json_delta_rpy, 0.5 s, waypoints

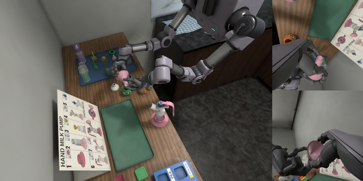R 654 72 1057, -3 100 -7, 74 7 67, 66, tips 15 8 124, 24 90 125, 5 87 125, -12 43 56, -28 40 51. L 650 130 1052, 80 -60 0, 5 7 100, 42, tips 15 -18 124, 23 -75 125, 5 -75 125, -11 -41 62, -27 -39 56. Base. Camera 749 708 1733, -15 -59 -79, -94 34 -7

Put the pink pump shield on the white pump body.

{"right": {"position": {"x": -0.1, "y": 0.1, "z": -0.1}, "grip": 0.53, "thumb": {"thumb_x": 1.2, "thumb_y": 18.6, "thumb_z": -1.0}, "index": {"index_x": -0.9, "index_y": -9.3, "index_z": 0.2}, "middle": {"middle_x": 0.0, "middle_y": -9.3, "middle_z": -1.0}, "ring": {"ring_x": 0.1, "ring_y": 0.1, "ring_z": 0.0}, "little": {"little_x": 0.2, "little_y": 0.1, "little_z": -0.1}}, "left": {"position": {"x": -28.6, "y": 21.1, "z": 0.4}, "grip": 0.43, "thumb": {"thumb_x": 0.1, "thumb_y": 0.3, "thumb_z": -0.1}, "index": {"index_x": 0.2, "index_y": 0.2, "index_z": 0.0}, "middle": {"middle_x": 0.0, "middle_y": -0.2, "middle_z": 0.0}, "ring": {"ring_x": -0.1, "ring_y": 0.5, "ring_z": 2.9}, "little": {"little_x": 0.0, "little_y": 1.0, "little_z": 2.5}}, "base": {"forward": -0.1, "left": -0.1, "turn_left": 0.0}}
